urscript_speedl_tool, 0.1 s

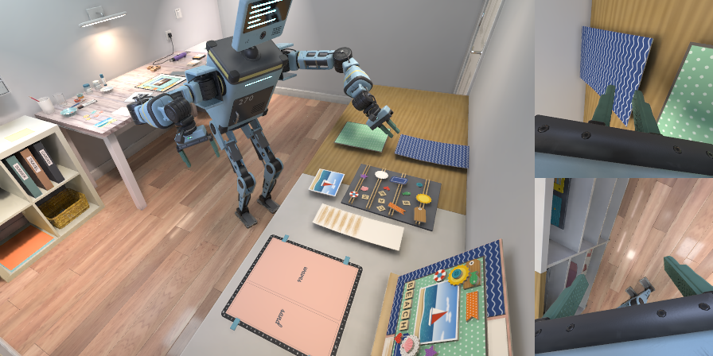R -295 647 934, 24 97 -9, -96 22 -15, 110. L 533 735 1182, 68 62 -39, -54 78 31, 26. Base. Camera 819, -4 63 77, 100 7 0

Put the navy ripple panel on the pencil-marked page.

speedl(in_tool([0.000, 0.000, 0.000, 0.00, 0.00, 0.00]), a=5) # right
rq_move(0) # right
speedl(in_tool([-0.009, 0.004, 0.003, -0.05, -0.10, -0.04]), a=5) # left
rq_move(195) # left
set_base([0.000, 0.000, 0.00])
